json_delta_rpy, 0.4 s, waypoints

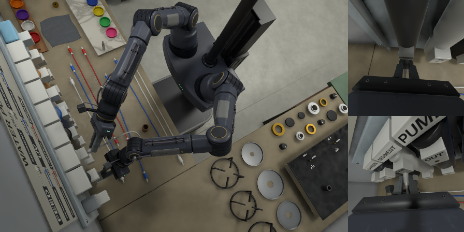R 697 197 1133, 63 49 -60, -1 -77 -63, 14. L 709 287 963, 64 7 -76, 0 -100 -9, 14. Base. Camera 665 384 2087, -29 -16 -94, -86 48 18

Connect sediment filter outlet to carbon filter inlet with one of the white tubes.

{"right": {"position": {"x": 15.1, "y": -1.6, "z": 2.0}, "rotation": {"roll": 0.6, "pitch": -1.1, "yaw": -0.2}, "grip": 0.00}, "left": {"position": {"x": 14.4, "y": 1.1, "z": 2.0}, "rotation": {"roll": -0.1, "pitch": -1.6, "yaw": 0.0}, "grip": 0.00}, "base": {"forward": 0.2, "left": 0.0, "turn_left": 0.0}}
